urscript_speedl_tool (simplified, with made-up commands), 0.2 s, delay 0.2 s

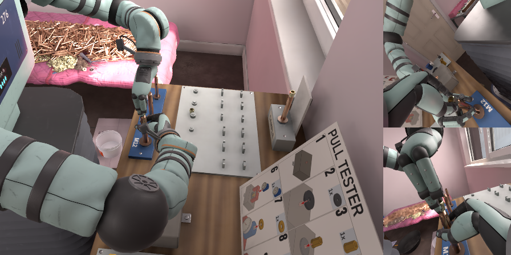R -111 588 569, -80 46 40, 45 0 89, 3, tips 13 28 105, 13 51 105, 5 37 62. L -103 531 563, 0 100 0, 7 0 100, 5, tips 13 -26 105, 13 -51 106, 5 -36 62. Base. Camera 668, 3 72 69, 100 -4 0

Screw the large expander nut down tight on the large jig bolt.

right: speedl(in_tool([0.000, 0.000, 0.000, 0.00, 0.00, 0.00]), a=5)
right: rq_move(242)
right: set_thumb([0.000, 0.000, 0.000])
right: set_index([0.000, 0.000, 0.000])
right: set_middle([0.000, 0.000, 0.000])
left: speedl(in_tool([0.001, 0.001, 0.002, -0.03, -0.02, 1.19]), a=5)
left: rq_move(255)
left: set_thumb([0.000, -0.020, -0.005])
left: set_index([0.000, 0.017, -0.005])
left: set_middle([0.000, 0.000, -0.005])
set_base([0.000, 0.000, 0.00])
